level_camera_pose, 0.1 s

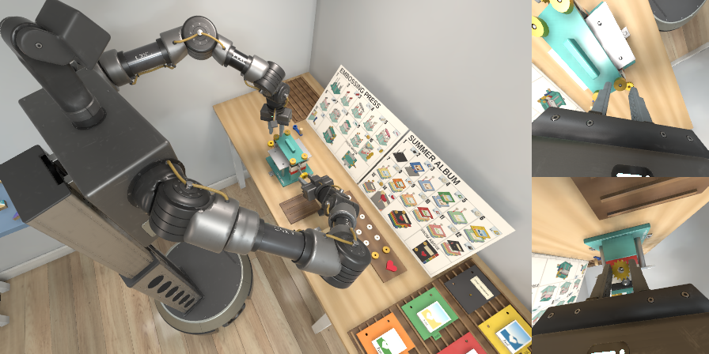R 122 942 599, -38 50 78, -90 0 -44, 30. L 11 855 769, 0 100 0, -94 0 33, 32. Base. Camera 1027, -3 84 54, 100 4 0
R531736400462550578410500456030 L503714442500600500406500533032 B500500500

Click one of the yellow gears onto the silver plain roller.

R530737402462550578410500456000
